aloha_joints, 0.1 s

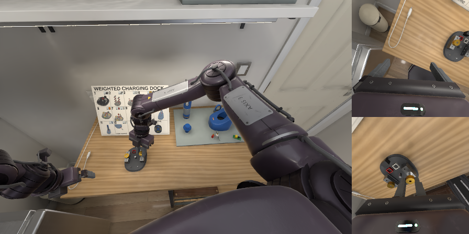R joints 93 12 -119 79 -52 25 31, 469 13 70, -22 26 -94, -77 -64 0, 23. L joints 116 67 -131 128 -62 -15 146, 412 270 135, 24 0 -97, 0 -100 0, 110. Torso joints 865. Base. Camera 129 -29 674, 61 -27 -75, -40 -92 0
[2.021, 1.169, -2.293, 2.231, -1.085, -0.255, 2.540, 1.00, 1.621, 0.214, -2.084, 1.383, -0.901, 0.442, 0.547, 0.21, 0.865, 0.000, 0.000, 0.000]

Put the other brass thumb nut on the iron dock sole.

[2.020, 1.169, -2.293, 2.231, -1.085, -0.255, 2.540, 1.00, 1.617, 0.206, -2.089, 1.372, -0.900, 0.446, 0.537, 0.00, 0.865, 0.000, 0.000, 0.000]
